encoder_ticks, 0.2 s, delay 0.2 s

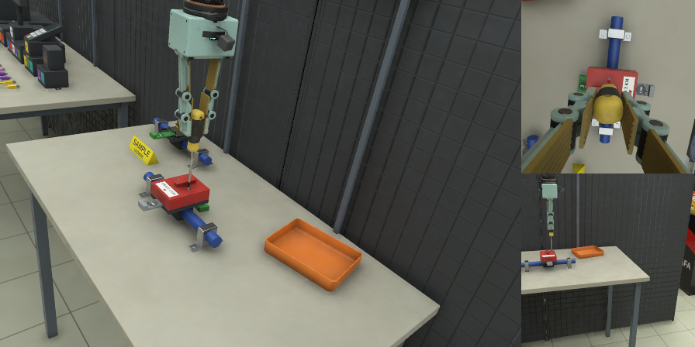R joints 32 54 51 0 75 61, 892 -539 274, 0 0 -100, -100 6 0, 32. Torso joints 157. Base. Camera 367 -1287 651, 63 62 -47, 75 -65 16
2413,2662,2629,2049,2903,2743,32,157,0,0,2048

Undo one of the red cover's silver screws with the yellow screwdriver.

2414,2663,2625,2050,2905,3175,0,157,0,0,2048
